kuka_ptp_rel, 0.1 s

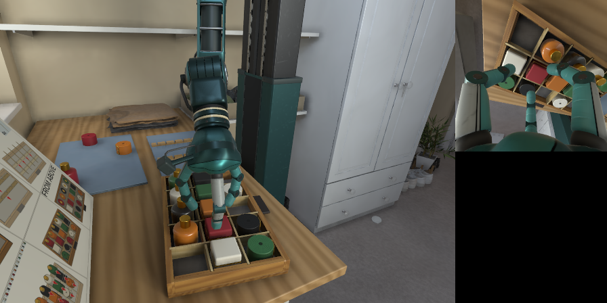R joints -67 9 100 7 -69 169, 232 392 874, 0 1 -100, -22 -98 -1, 62, tips 0 -40 153, 34 20 152, -34 19 153. Torso joints 749. Base. Camera 382 768 1179, -39 -82 -42, -91 42 3

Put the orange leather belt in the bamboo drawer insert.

PTP_REL {A1 2.29, A2 -2.81, A3 3.77, A4 0.20, A5 -1.01, A6 -0.52}
GRIP(62.6)
